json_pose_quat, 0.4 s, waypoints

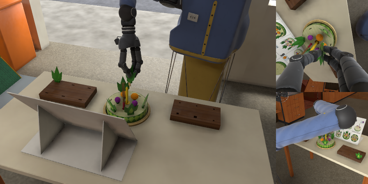R 692 -133 969, 26 23 -94, -95 22 -21, 0, tips 0 -11 176, 15 11 178, -15 9 178. Base. Camera 1451 359 1542, -69 -41 -60, -52 85 2
{"arm": {"position": [0.692, -0.133, 0.969], "rotation": [0.178, -0.625, 0.760, 0.006], "gripper": 0.000, "thumb": [0.000, -0.011, 0.176], "index": [0.015, 0.011, 0.178], "middle": [-0.015, 0.009, 0.178]}, "base": [0.000, 0.000, 0.000]}

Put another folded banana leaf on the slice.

{"arm": {"position": [0.668, -0.091, 0.931], "rotation": [0.178, -0.626, 0.759, 0.010], "thumb": [0.000, 0.004, 0.169], "index": [0.015, -0.005, 0.170], "middle": [-0.015, -0.003, 0.172]}}
